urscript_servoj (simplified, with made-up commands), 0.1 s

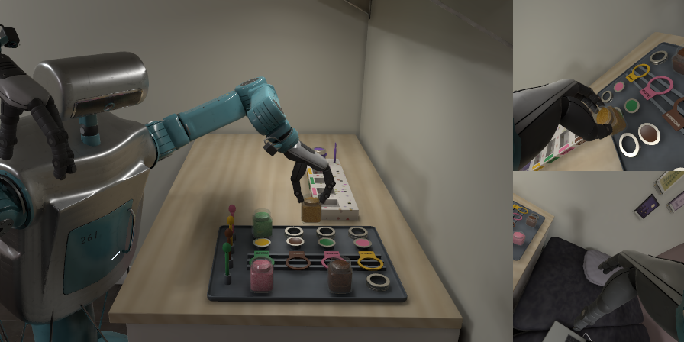R joints 169 59 -78 100 105 -115 45, 445 -314 359, 0 0 -100, 100 0 0, 96, tips 15 -12 123, 21 106 124, 4 106 125. L joints 144 51 -104 115 74 -93 93, 604 271 109, 1 -1 -100, -83 -55 0, 34, tips 15 -23 124, 24 -72 125, 6 -72 125. Torso joints 55. Base. Camera 985 -692 566, -45 82 -36, 88 48 0
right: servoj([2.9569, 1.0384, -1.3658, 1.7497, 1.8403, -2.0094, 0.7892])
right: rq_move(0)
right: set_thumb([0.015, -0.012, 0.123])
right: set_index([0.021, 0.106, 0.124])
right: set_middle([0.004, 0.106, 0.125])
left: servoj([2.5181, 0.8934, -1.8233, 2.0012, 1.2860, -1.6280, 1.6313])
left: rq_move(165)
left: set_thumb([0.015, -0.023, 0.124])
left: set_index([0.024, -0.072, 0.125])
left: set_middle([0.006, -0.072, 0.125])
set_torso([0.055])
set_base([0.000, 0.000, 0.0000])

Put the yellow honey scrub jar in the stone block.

right: servoj([2.9602, 1.0351, -1.3645, 1.7451, 1.8402, -2.0126, 0.7877])
left: servoj([2.5694, 1.0731, -1.8472, 2.0536, 1.2702, -1.6180, 1.4993])
left: rq_move(205)
left: set_thumb([0.016, -0.036, 0.122])
left: set_index([0.023, -0.065, 0.123])
left: set_middle([0.006, -0.065, 0.123])
set_torso([0.054])
